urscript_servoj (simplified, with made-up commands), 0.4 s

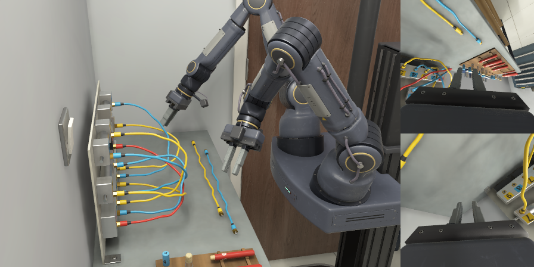R joints 5 21 -19 114 45 11 -35, 509 -336 125, 58 7 -81, 44 81 39, 23. L joints -22 40 33 124 -74 84 143, 365 90 155, 46 50 -73, -67 73 7, 23. Torso joints 504. Base. Camera 617 1055 727, -15 -89 -42, -99 17 0
right: servoj([0.0899, 0.3688, -0.3383, 1.9863, 0.7846, 0.1886, -0.6141])
right: rq_move(202)
left: servoj([-0.3776, 0.7041, 0.5762, 2.1646, -1.2900, 1.4696, 2.5024])
left: rq_move(201)
set_torso([0.504])
set_base([0.000, 0.000, 0.0000])

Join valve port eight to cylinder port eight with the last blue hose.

right: servoj([0.2201, 0.4077, -0.1267, 2.2152, 0.8075, -0.3196, -0.4701])
left: servoj([-0.3510, 0.7669, 0.5320, 2.1520, -1.2205, 1.5099, 2.6266])
set_base([0.000, 0.000, 0.0001])
